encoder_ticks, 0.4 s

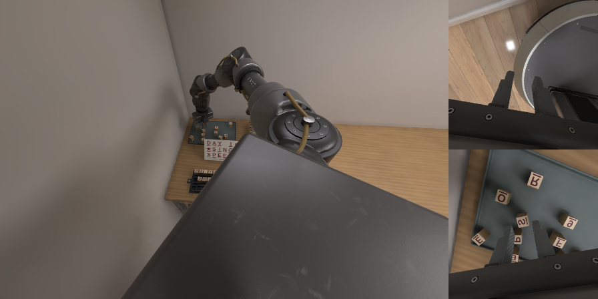R joints 86 51 -126 64 -47 8 -42, 560 -570 921, 13 -6 -99, -48 -88 0, 30. L joints 7 11 -119 30 -1 -17 119, 73 254 480, 0 0 -100, 0 -100 0, 30. Torso joints 884. Base. Head -58 53. Camera 90 -63 1572, 32 -51 -80, -85 -53 0
3023,2630,614,2776,1515,2136,1568,30,2127,2174,691,2386,2036,1857,3401,30,884,0,0,2048,1389,2647

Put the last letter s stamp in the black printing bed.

3009,2628,617,2770,1531,2130,1569,30,2127,2174,691,2386,2036,1857,3401,30,884,0,0,2048,1390,2647
